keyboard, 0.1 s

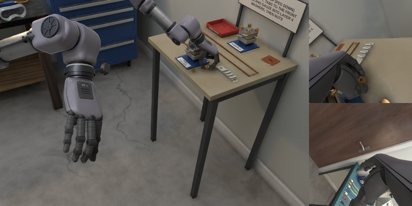R -158 506 438, -36 87 -35, 56 -10 -82, 96, tips 15 -12 123, 26 105 124, 5 106 125, -16 106 122, -40 102 103. L 270 781 1150, 0 100 0, -100 0 2, 25, tips 15 -27 124, 22 -67 126, 5 -67 125, -11 -40 66, -27 -38 60. Base. Camera 797, 2 66 75, 100 -3 0

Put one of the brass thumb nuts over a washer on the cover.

L> x4 thumb 0 -4 0 index 0 4 0 middle 0 3 0
